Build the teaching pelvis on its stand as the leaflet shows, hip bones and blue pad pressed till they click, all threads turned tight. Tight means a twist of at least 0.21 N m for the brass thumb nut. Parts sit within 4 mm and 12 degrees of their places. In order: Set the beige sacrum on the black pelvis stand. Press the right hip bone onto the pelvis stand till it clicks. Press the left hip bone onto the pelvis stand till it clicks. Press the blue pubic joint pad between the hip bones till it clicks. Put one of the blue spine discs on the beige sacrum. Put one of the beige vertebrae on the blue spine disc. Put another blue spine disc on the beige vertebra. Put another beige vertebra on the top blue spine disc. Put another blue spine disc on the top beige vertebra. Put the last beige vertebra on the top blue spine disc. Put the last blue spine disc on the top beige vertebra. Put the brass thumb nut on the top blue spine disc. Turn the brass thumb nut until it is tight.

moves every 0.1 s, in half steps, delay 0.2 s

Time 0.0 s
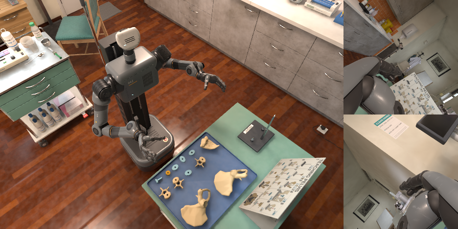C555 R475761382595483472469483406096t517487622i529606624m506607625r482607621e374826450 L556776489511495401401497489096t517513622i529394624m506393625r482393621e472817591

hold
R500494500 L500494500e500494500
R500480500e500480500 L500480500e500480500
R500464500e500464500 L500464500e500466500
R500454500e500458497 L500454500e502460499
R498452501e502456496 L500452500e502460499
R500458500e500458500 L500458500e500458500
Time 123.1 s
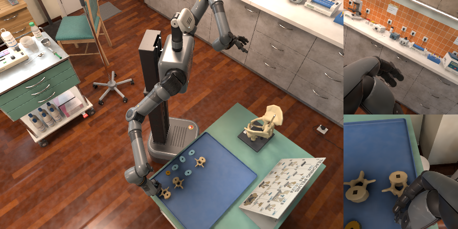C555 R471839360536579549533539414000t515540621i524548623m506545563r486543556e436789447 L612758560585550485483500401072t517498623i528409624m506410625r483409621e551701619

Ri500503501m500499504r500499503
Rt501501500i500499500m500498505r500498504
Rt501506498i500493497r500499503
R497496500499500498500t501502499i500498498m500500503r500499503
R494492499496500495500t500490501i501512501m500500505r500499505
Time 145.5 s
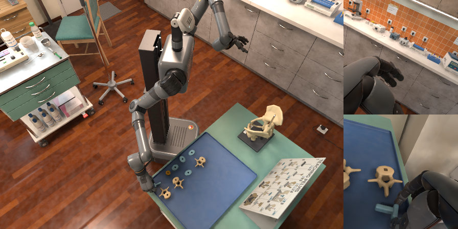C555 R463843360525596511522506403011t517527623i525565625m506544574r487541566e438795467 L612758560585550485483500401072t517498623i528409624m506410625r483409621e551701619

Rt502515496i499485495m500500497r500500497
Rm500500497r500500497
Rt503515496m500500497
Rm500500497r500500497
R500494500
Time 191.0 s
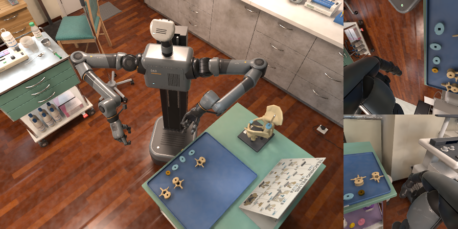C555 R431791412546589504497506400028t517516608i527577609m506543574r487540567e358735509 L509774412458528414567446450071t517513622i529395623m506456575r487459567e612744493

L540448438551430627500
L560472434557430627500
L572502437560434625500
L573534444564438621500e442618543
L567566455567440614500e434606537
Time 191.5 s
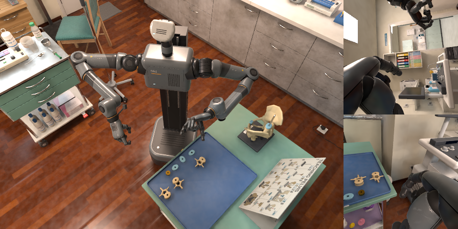C555 R431791412546589504497506400028t517516608i527577609m506543574r487540567e358735509 L522764395480539410578562510071t517513622i529395623m506456575r487459567e607775506

L558590470565444602500e429594533
L551602483560446588500e425584534
L547604497555450572500e425570534
L543606508551452561500e423558536
L535602517546454552500
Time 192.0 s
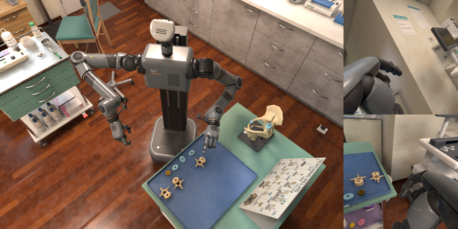C555 R431791411546589504497506400028t517516608i527577609m506543574r487540567e358735509 L537788388471566430485569571071t517513622i529395623m506456575r487459567e588798515

L523598525544458547500
L512588529539464540500
L504580533536470537500e438526523
L497570534534474531500e440522519
L490558532530478527500
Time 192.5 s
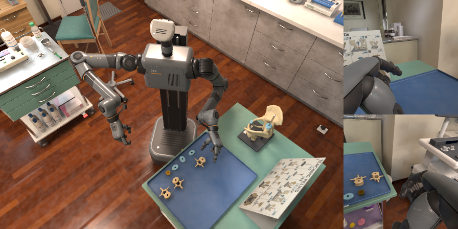C555 R431791412546589504497506400028t517516608i527577609m506543574r487540567e358735509 L542812394463575445440526576071t517513622i529395623m506456575r487459567e573807522

L488546526524482522500
L488536520520488517500
L490526516514492514500
L495514509508494506500
L498506504504498502500
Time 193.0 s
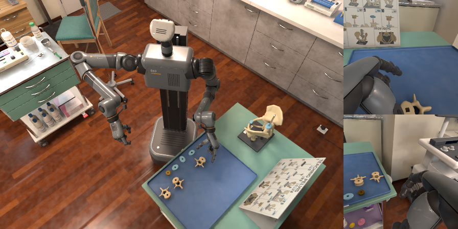C555 R430791412546589504497506400028t517516608i527577609m506543574r487540567e358735509 L539826402452576456426492566071t517513622i529395623m506456575r487459567e560811526

L498502501
L500500500500500500500
hold
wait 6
L499504498t500493502i499505502
L499508498t500486502i499513502
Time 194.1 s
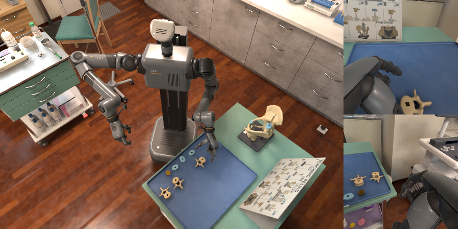C555 R431791412546589504497506400028t517516608i527577609m506543574r487540567e358735509 L539827402452577457425490565071t517513622i529395623m506456575r487459567e559811526

L499508498t500482501i498516501
L500508497t500486500i499512500
L500510497498498501500t500489500i499510500
L500510497i500505500
L499510498i500505500
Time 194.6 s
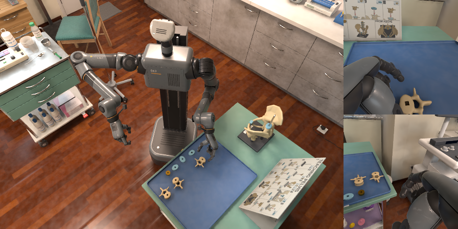C555 R431791412546589504497506400028t517516608i527577609m506543574r487540567e358735509 L539829402452576456425490565042t517493623i527413625m506456575r487459567e558811526

L497512497t500496500i500501500
L497516497t500488499i499509499m500500498r500500498
L497518497t500499500i500503500m500501500r500501500
L496524495t501490499i499513498m500500498r500500499e504500499
L496528495t500507500i500496500m500500501r500500501e506500498
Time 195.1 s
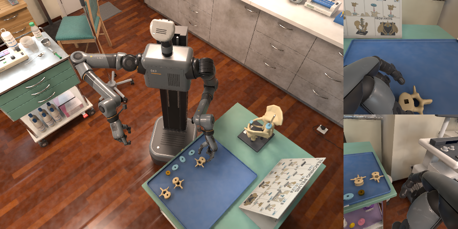C555 R431791412546589504497506400028t517516608i527577609m506543574r487540567e358735509 L538833401452576456425490565027t517482623i526422625m506456574r487460566e557811526

L496532495t500506500e502500499
L496532495e509498498
L497520497e512498498
Le507498499
hold
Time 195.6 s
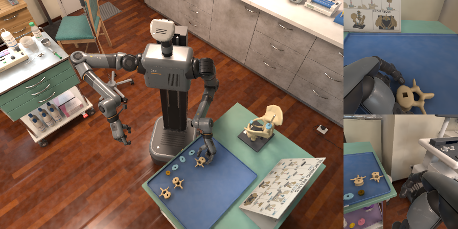C555 R430791411546589504497506400028t517516608i527577609m506543574r487540567e358735509 L537841399452576456425490565035t517489623i527418625m506456575r487460566e559811525

hold
Lt500496500i500503500
Lt500494500i500505500
hold
Lt500496500i500505500
Lt500497500i500505500
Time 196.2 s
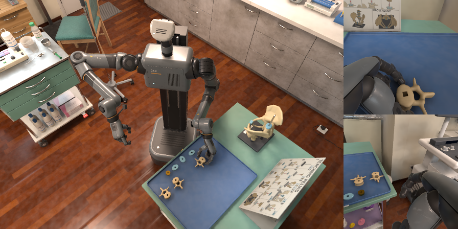C555 R431791412546589504497506400028t517516608i527577609m506543574r487540567e358735509 L537841400452576456425490565030t517485623i526422625m506456575r487460566e560811525

Lt500497500
Lt500497500i500504500
Lt500498500i500502500
Lt500493499i499507499m500500498r500500498
Lt501488498i499511498m500500497r500500497
Lt501488498i499512497
Lt502487498i499513497m500500497r500500497
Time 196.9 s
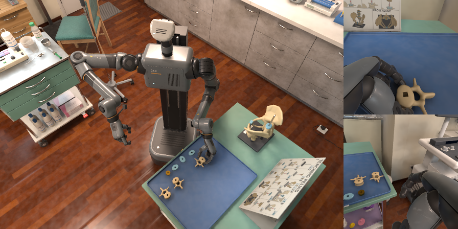C555 R431791412546589504497506400028t517516608i527577609m506543574r487540567e358735509 L537841400452576456425490565024t516481623i526427625m506456574r487460565e560811525

Lt502487498m500500497r500500497
Lm500500497
Lm500500497r500500497
L500496500
L500474500m500500497r500499497
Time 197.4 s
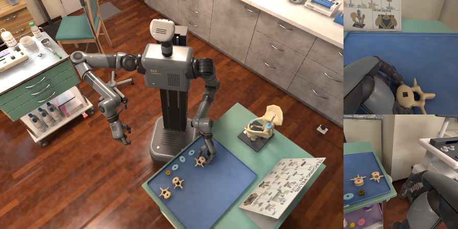C555 R431791412546589504497506400028t517516608i527577609m506543574r487540567e358735509 L537841400452576456425490565022t516481623i526428625m506456569r487460561e560811525

L502450499498498501500
L503430495496496498500t503487498m500500497r500499498
L505418491494492492500e498510478
L507410481488484486500e489516465
L510404471483476480500m500499499r500499499e480522451
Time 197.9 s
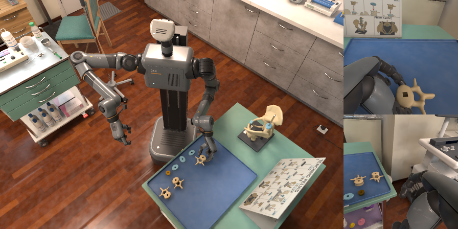C555 R431791412546589504497506400028t517516608i527577609m506543574r487540567e358735509 L538829399454576453423492563022t516481623i526428625m506456565r487458557e559812523

L510400468479474478500
L511400470479474478500
L515402472481474480500e485514426
L522402476481472480500e503508419
L534406490482470481500e502504428
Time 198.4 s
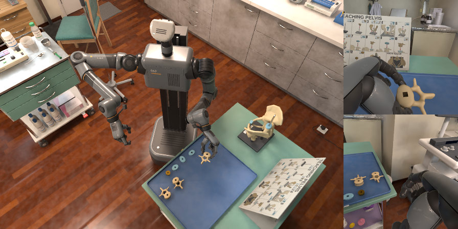C555 R430791412546589504497506400028t517516608i527577609m506543574r487540567e358735509 L542802391480572434412516544023t516481623i526428625m506455564r486457556e554817507

L545410504484468487500e494502440
L555414516485468492500e495498450
L560422522488468492500
L566424526489466493500
L567426527489466496500
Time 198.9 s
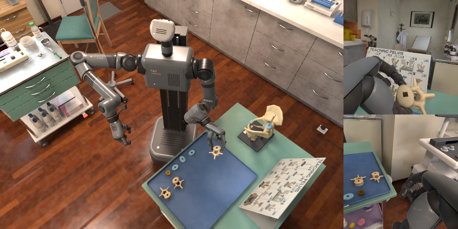C555 R430791411546589504497506400028t517516608i527577609m506543574r487540567e358735509 L554777391510562422406532514023t516481623i526428625m506455564r486457556e554818491

L568434532490468498500
L572442539490468501500
L577456548493468504500
L582468554494468508500
L583478559495468509500
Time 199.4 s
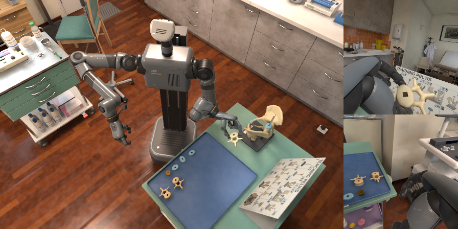C555 R430791411546589504497506400028t517516608i527577609m506543574r487540567e358735509 L574759401534555424407533482023t516481623i526428625m506455564r486457556e553816480

L581484560496470511500
L583484561496470511500
L584486560496470511500e492494475
L586494559497470515500e485492466
L587504555497470521500
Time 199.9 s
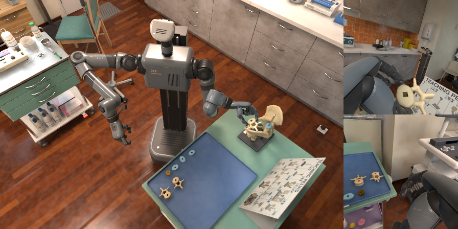C555 R431791412546589504497506400028t517516608i527577609m506543574r487540567e358735509 L597754418549556433413522455023t516481623i526428625m506455564r486457556e553814475

L588520546499468527500
L590534542500468531500e496478446
L586540538500468534500e483470433
L581542534500470534500t504487498e490464432
L563534526502478527500e499466446
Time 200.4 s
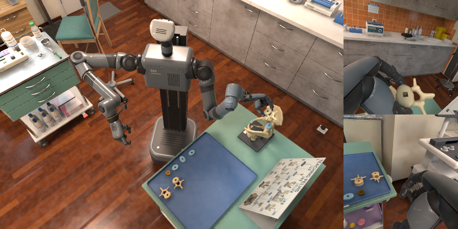C555 R431791412546589504497506400028t517516608i527577609m506543574r487540567e358735509 L621760432550568447427501432023t516481623i526428625m506455564r486457556e551809461

L547524518501484520500e499472459
L523512509e496484477
L508504504501496502500
L500500500
hold
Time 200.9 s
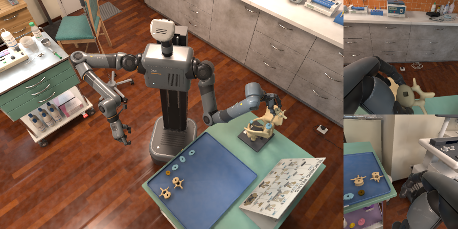C555 R431791411546589504497506400028t517516608i527577609m506543574r487540567e358735509 L633767438544577454439488422023t518481623i526428625m506455564r486457556e551803452

hold
hold
L499510496500500497500
L496520493499502496500
L496524495
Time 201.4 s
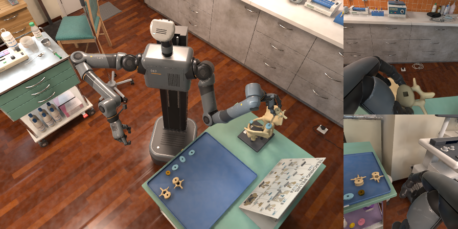C555 R431791412546589504497506400028t517516608i527577609m506543574r487540567e358735509 L633767438545577455439489421023t518481623i526428625m506455564r486457556e551803452

L499526498t501486498
L500528500
L500530500
L500542500
L500556500
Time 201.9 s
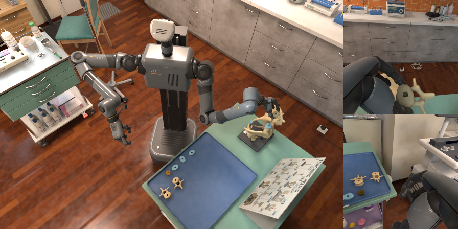C555 R431791412546589504497506400028t517516608i527577609m506543574r487540567e358735509 L633775436545576454438489422023t516480624i526428625m506455564r486457556e545808457

L501566502
L501572502e476528559
L500562500e495528566
L500548500e503520557
L501534502e505514543
